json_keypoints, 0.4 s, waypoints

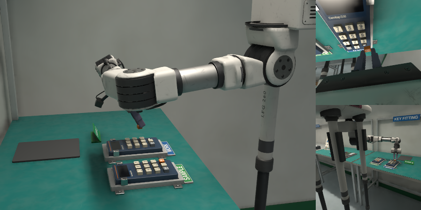R 485 -357 91, -47 -1 -88, 3 -100 0, 17. Base. Camera 844 863 508, -32 -91 -27, -94 33 0
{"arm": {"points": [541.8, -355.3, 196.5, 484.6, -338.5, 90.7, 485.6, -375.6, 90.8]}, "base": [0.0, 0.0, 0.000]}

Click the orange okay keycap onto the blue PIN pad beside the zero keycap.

{"arm": {"points": [513.0, -350.7, 168.3, 457.6, -334.0, 62.7, 455.1, -353.8, 62.7]}, "base": [0.6, 0.4, 0.000]}
